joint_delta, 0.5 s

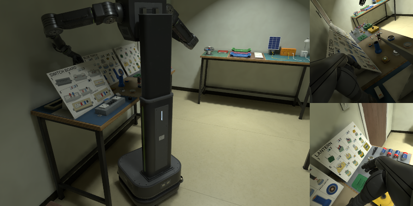R joints -15 46 20 124 57 -65 77, 454 -329 329, 32 72 -61, 72 -60 -34, 81, tips 13 -10 103, 18 89 104, 3 90 105, -11 90 102, -24 88 86. L joints 59 74 -86 92 125 -53 -60, 416 320 224, -25 -13 -96, -47 88 0, 50, tips 12 4 105, 12 -82 106, 6 -36 62, -8 -34 56, -18 -33 50. Torso joints 920. Base. Camera -1116 732 567, 75 -53 -40, -58 -81 -1

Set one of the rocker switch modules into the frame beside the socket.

R499499499499500502498500 L369330505271557565336501t500500500i500499500m500500500r500500500l500500500 T501
